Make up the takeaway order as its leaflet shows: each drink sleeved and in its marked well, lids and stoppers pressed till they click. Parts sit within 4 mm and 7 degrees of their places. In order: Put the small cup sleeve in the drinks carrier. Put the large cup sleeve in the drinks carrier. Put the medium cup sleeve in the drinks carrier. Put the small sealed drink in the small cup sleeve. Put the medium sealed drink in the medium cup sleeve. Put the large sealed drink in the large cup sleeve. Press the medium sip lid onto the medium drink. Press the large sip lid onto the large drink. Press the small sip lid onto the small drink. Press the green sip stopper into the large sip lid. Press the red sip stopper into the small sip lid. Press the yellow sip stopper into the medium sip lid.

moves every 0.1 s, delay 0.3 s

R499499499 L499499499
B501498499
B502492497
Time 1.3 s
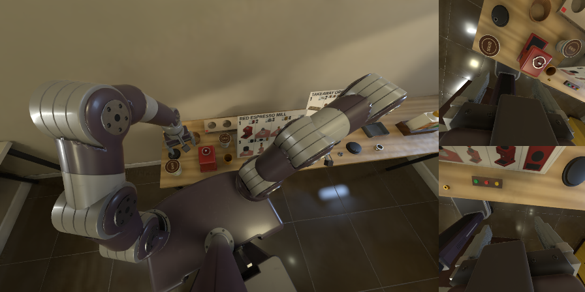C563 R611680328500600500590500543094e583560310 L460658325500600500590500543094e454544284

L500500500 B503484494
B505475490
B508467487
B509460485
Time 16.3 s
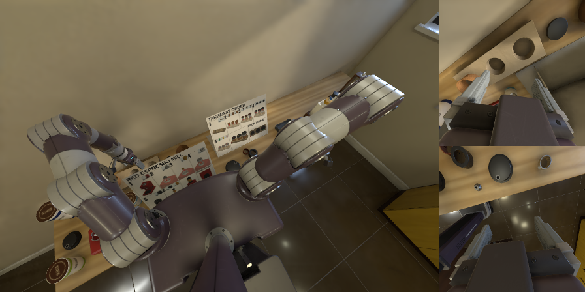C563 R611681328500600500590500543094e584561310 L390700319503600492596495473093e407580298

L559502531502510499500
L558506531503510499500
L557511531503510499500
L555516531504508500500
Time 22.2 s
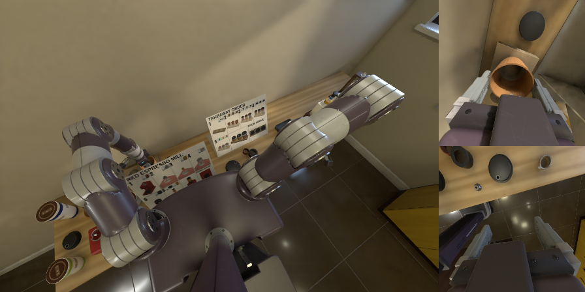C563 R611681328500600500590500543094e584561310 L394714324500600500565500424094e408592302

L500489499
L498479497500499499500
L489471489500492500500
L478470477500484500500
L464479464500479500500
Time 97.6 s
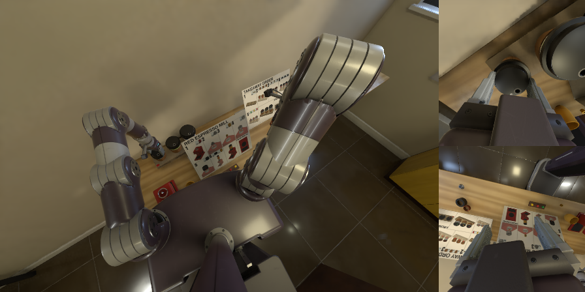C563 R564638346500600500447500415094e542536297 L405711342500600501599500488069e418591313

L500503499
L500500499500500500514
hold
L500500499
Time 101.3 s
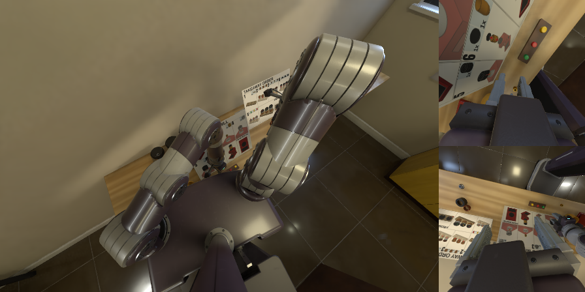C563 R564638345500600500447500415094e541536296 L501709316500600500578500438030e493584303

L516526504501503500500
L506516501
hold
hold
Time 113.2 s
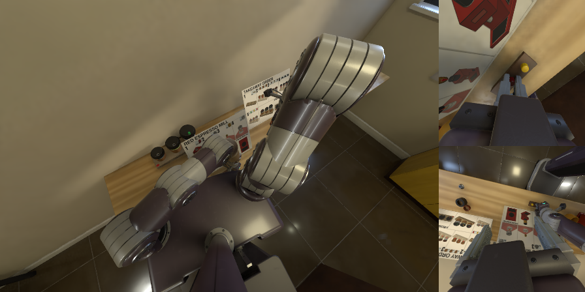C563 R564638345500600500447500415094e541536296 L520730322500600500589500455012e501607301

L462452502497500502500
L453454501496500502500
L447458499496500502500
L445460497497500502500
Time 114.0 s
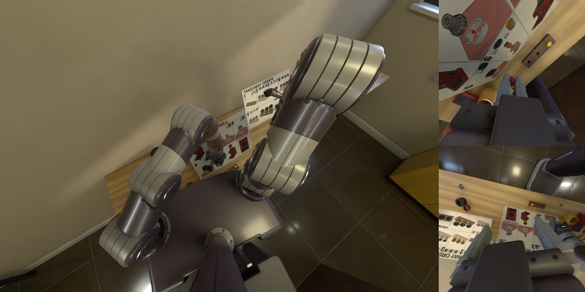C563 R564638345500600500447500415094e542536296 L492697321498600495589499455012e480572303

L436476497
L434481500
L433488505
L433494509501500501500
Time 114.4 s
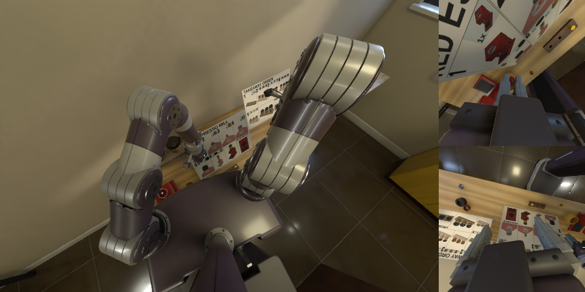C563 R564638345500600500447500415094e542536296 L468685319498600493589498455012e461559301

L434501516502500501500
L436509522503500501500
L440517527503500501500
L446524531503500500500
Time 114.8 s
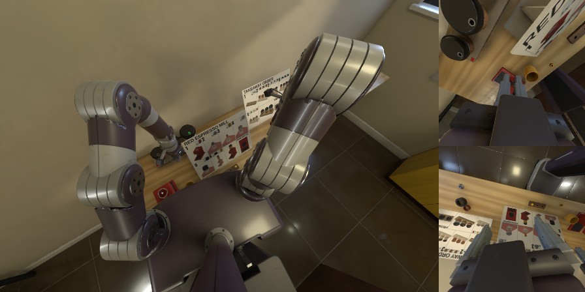C563 R564638345500600500447500415094e542536296 L441681321499600493589498455012e441558301

L455530530503500500500
L465532527504500500500
L478528518504500500500
L490521509
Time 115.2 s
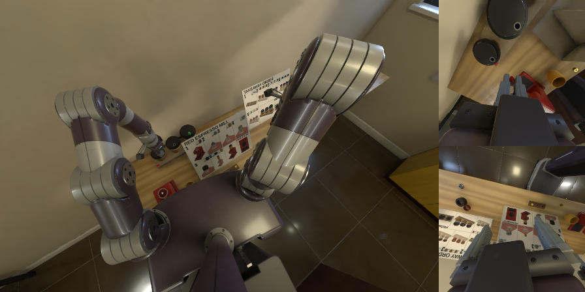C563 R564637345500600500447500415094e542536296 L418689332500600496589498455012e426570306

L497511502
hold
L500500499
hold
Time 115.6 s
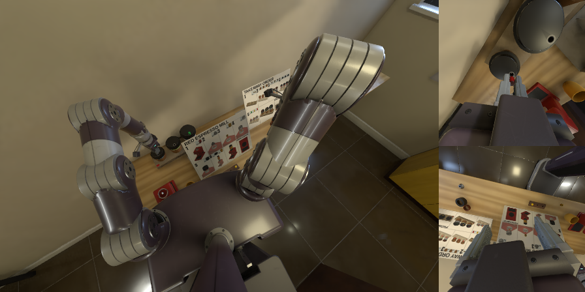C563 R564637345500600500447500415094e542536296 L410700338500600499589499455012e422580309

hold
hold
L499504496
L499509493
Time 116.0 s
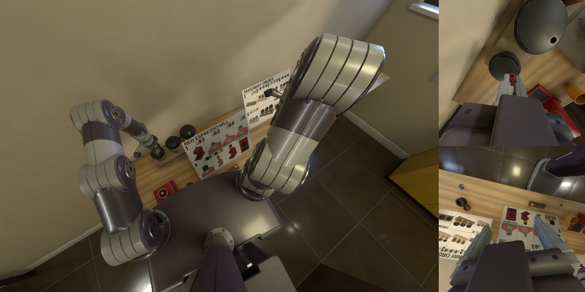C563 R564637345500600500447500415094e542536296 L410700338500600500589500455012e422580309

L499512494
L499512498
L500511500501500500500
L500509499
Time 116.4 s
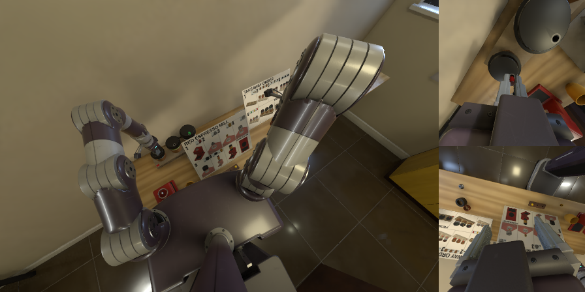C563 R564637345500600500447500415094e542536296 L410703337500600500589500455012e421582309

L500505499
hold
hold
hold
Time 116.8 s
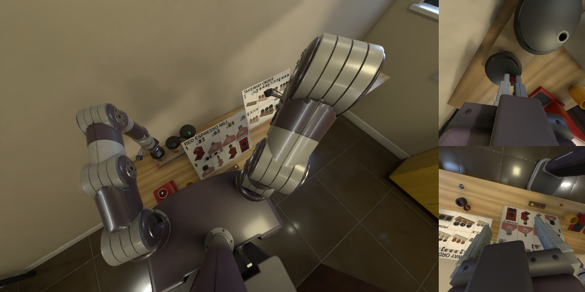C563 R564638345500600500447500415094e542536296 L409707337500600500589500455012e420585310

L500502499
L500500499500500500518
hold
L499499500
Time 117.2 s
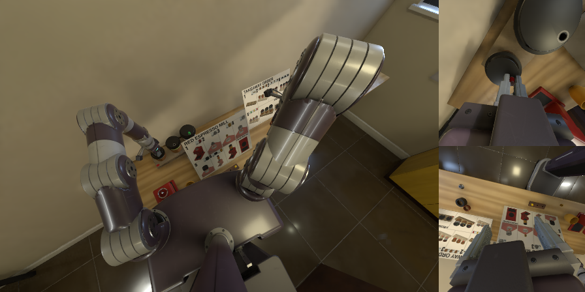C563 R564638345500600500447500415094e542536297 L409707337500600500589500455012e420585310

L500498499
hold
hold
L500497499
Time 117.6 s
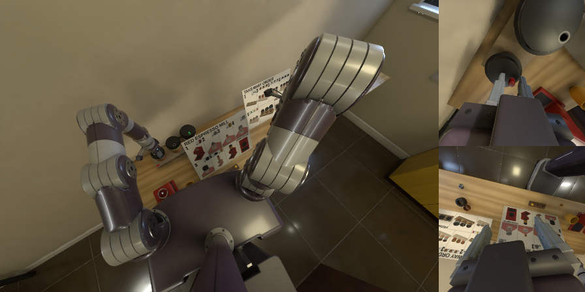C563 R564637345500600500447500415094e542536296 L409707337500600500589500455030e420585310

L499490499
L500479498
L503466492
L509457483
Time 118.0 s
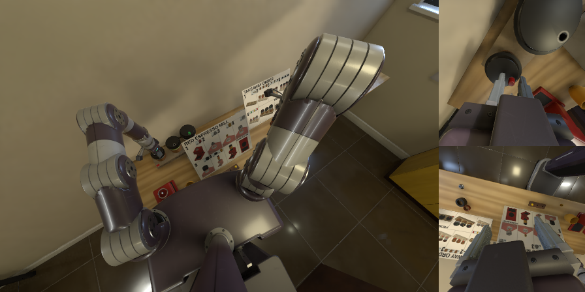C563 R564637345500600500447500415094e542536296 L410706337500600500589500455030e421583310

L519457472500500501500
L530463463
L542474461
L551485464
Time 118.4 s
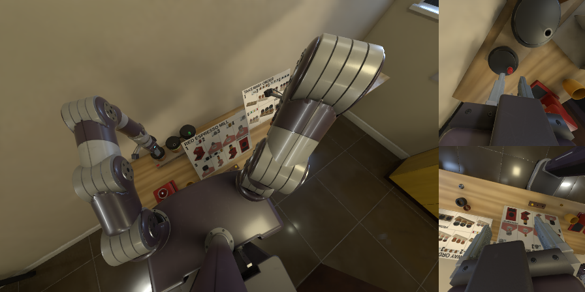C563 R564638345500600500447500415094e542536296 L412691333500600501589501455030e425568303

L557495472499500500500
L561503479
L564510485500500500500
L564515490
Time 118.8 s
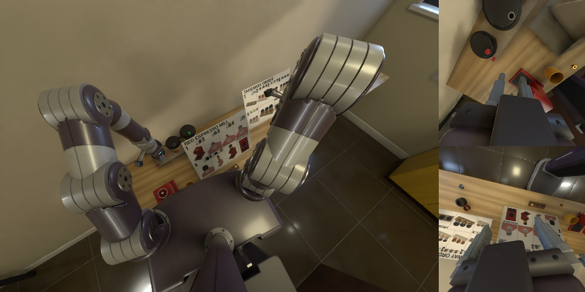C563 R564637345500600500447500415094e542536297 L433682318498600501589502455030e438557298

L564519495
L563522498
L563524501
L562525504
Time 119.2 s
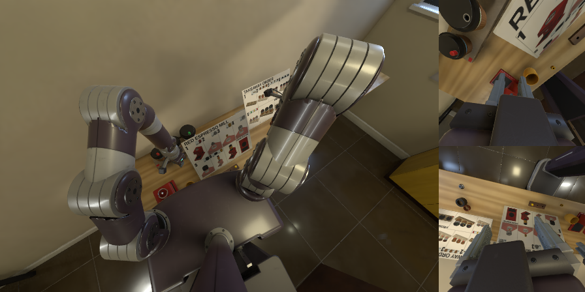C563 R564638345500600500447500415094e542536296 L456686315497600501589503455030e458561299

L561526506500500498500
L560527508
L559527510
L559527511500500497500
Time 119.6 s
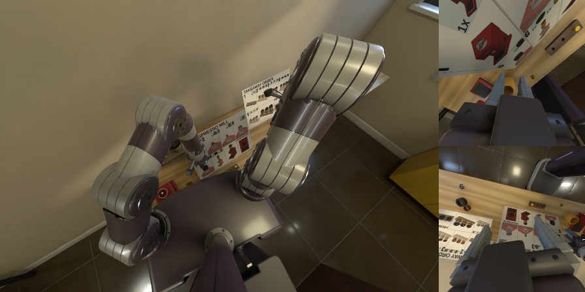C563 R564638345500600500447500415094e542536296 L484697318497600500589503455030e478572301

L559528511
L558529511
L553528510
L546527508
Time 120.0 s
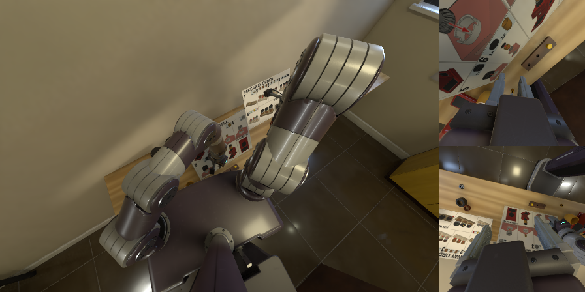C563 R564638345500600500447500415094e541536296 L508709324498600500590502455030e493587301

L531523504501501497500
L516517501
L506510500
hold
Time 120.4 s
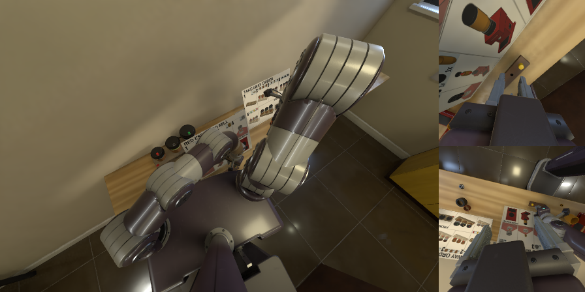C563 R564638345500600500447500415094e541536296 L526719328498600500589502455030e501604299

hold
L499499499500500500500
hold
hold
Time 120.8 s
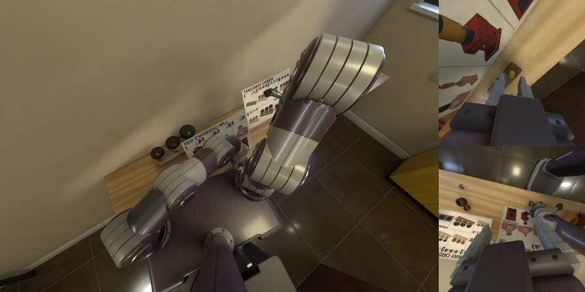C563 R564637345500600500447500415094e541536296 L528723328500600501589500455030e502607299

L500507499
L500515499
L500519499
L500518500
L499511499
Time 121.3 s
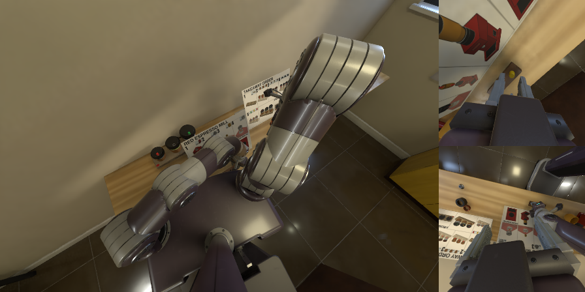C563 R564637345500600500447500415094e541536296 L528726328500600500589500455030e502610299

L499503499
hold
hold
L499500499500500500470
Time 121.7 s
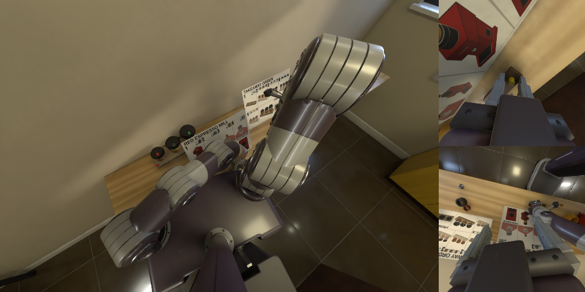C563 R564638345500600500447500415094e541536296 L528731328500600500589500455030e502615298

hold
hold
hold
hold
hold
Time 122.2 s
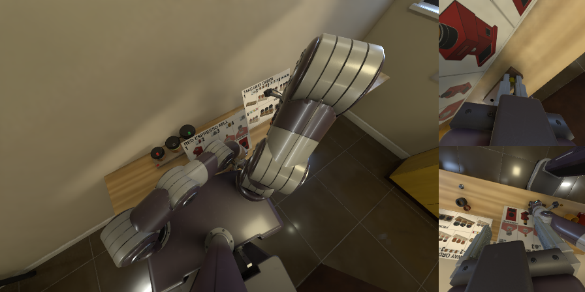C563 R564638345500600500447500415094e541536296 L528731328500600500589500455013e502615299

L499489499
L498478500
L493464502500500499500
L485455504500500499500
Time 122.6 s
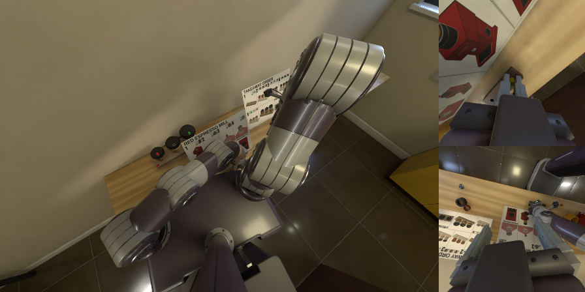C563 R564638345500600500447500415094e541536296 L528730328500600500589500455012e502614299

L475448508501500499500
L467447511
L462448512500499500500
L459449512500499500500
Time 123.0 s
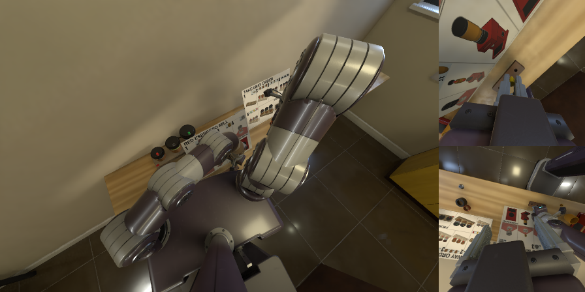C563 R564638345500600500447500415094e541536296 L523712330502600502589499455012e498595300

L458451512500500500500
L457451512
L456452511500500501500
L454453511
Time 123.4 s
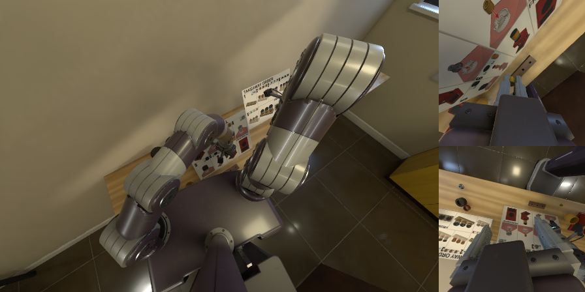C563 R564638345500600500447500415094e541536296 L507691335504600503589498455012e485574300

L452456511
L450459511
L446466512
L442474513
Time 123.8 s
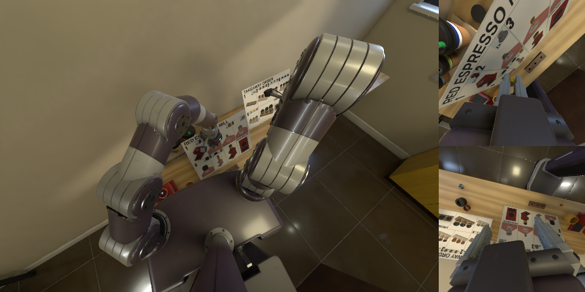C563 R564638345500600500447500415094e542536296 L488672340504600504589498455012e470559297

L439487514
L438501515
L441518516499500502500
L446531515
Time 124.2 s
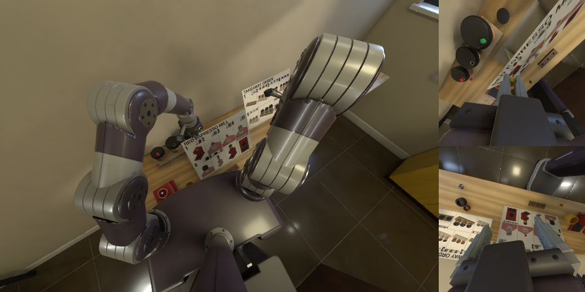C563 R564637345500600500447500415094e542536296 L462662346504600503589498455012e457553295

L453542514500500502500
L459548512500500502500
L469549509500500503500
L479547505
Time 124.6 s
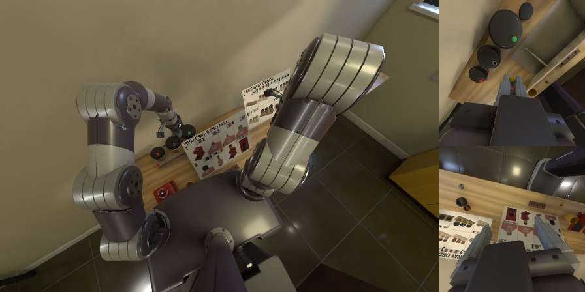C563 R564638345500600500447500415094e542536296 L444673351503600501589498455012e445563303

L489537502
L495524500501500501500
L498511500
hold
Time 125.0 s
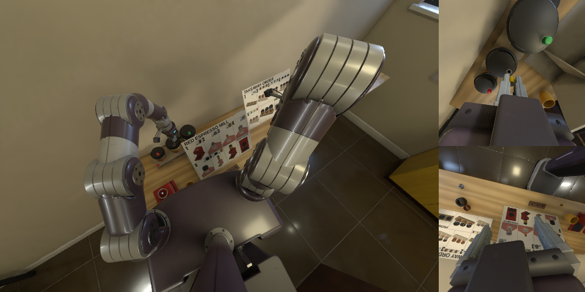C563 R564638345500600500447500415094e542536296 L434692353501600500589499455012e440578311

L500500499500500500500
hold
hold
L497504497
L496510495
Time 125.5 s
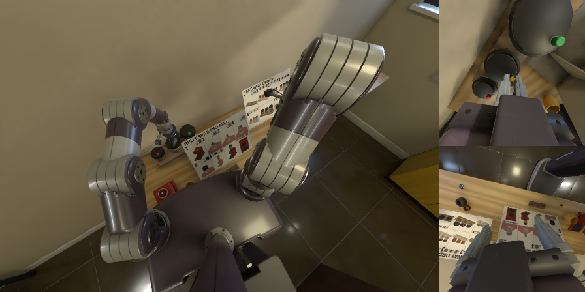C563 R564638345500600500447500415094e542536296 L434695353500600500589500455012e439581312

L496513496
L498513497
L499511498
L500510499
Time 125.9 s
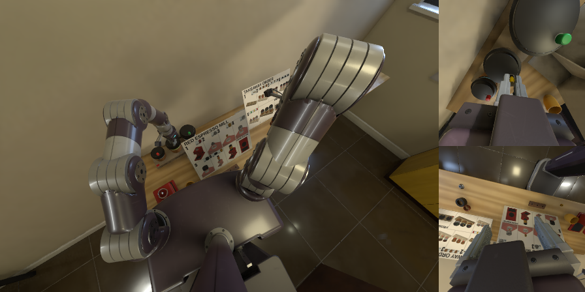C563 R564638345500600500447500415094e542536296 L433699352500600500589500455012e438583313

hold
L500503499
hold
hold
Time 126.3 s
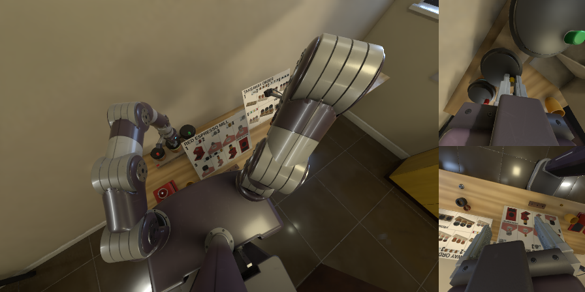C563 R564638345500600500447500415094e542536297 L433702353500600500589500455012e438586314

L499501500
L499500500500500500518
hold
L500499499
hold
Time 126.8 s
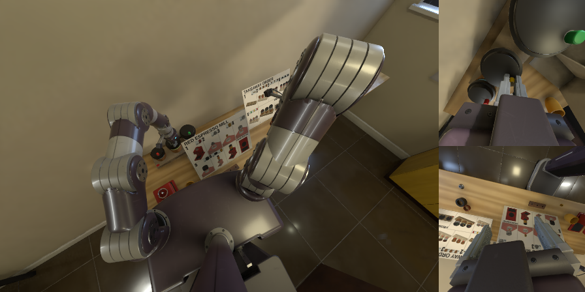C563 R564638345500600500447500415094e542536296 L433702352500600500589500455021e438586314

L500498498
hold
L499498499
L499491499
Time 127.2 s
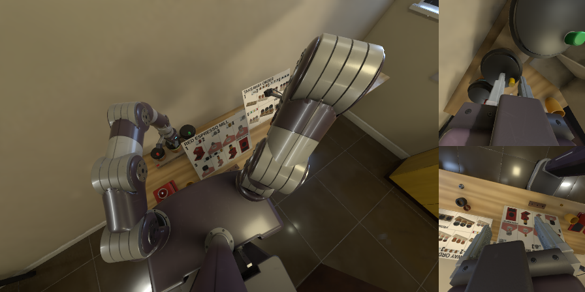C563 R564638345500600500447500415094e542536296 L433702352500600500589500455030e438586313

L500481498
L501468494
L501460488
L502458481
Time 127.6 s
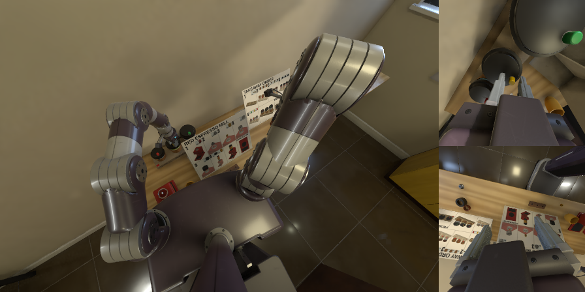C563 R564638345500600500447500415094e542536296 L433698352500600500589500455030e439583312

Re500501500 L502461476e502460482
L502470479
L501481485
L500492492
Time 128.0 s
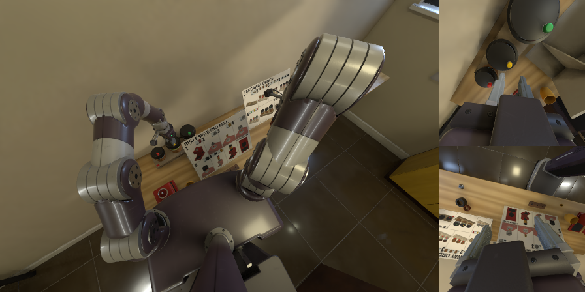C563 R564638345500600500447500415094e542536296 L434682346500600501589501455030e440567305

hold
hold
hold
L500499498
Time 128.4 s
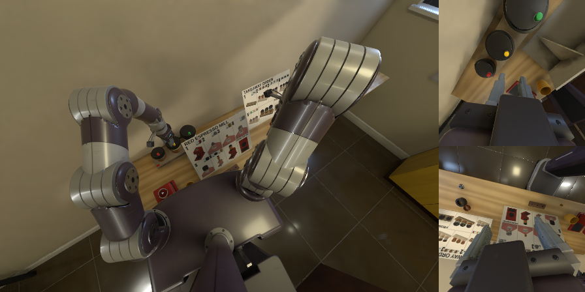C563 R564638345500600500447500415094e542537296 L434678342500600501589500455030e440562303

hold
hold
hold
hold
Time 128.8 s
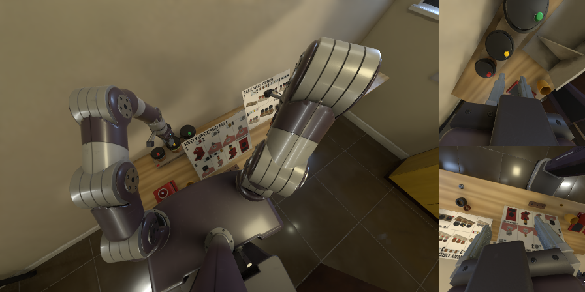C563 R564638345500600500447500415094e542537296 L434678342500600500589500455030e440562303

hold
hold
hold
hold
